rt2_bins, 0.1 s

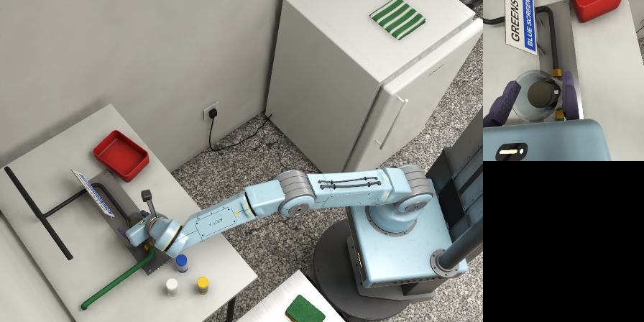R 833 -11 114, 44 -65 -62, -83 -56 0, 67. Base. Camera 707 643 1583, -11 -48 -87, -99 13 5

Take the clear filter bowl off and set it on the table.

0 128 128 128 128 128 130 158 128 128 128
